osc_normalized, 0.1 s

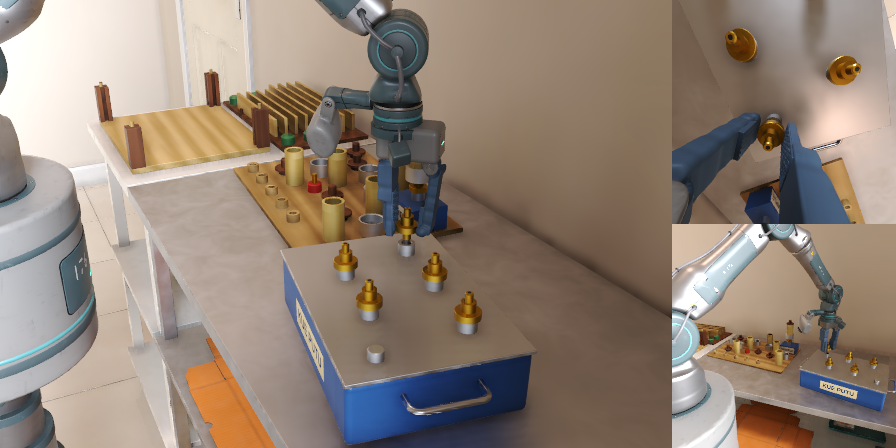R 630 -124 131, 1 1 -100, -91 43 0, 30. Base. Camera 456 -1042 572, 9 90 -43, 99 -10 -1

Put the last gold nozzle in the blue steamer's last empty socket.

[0.002, 0.001, -0.030, 0.000, 0.000, 0.000, 0.97, 0.000, 0.000, 0.000]
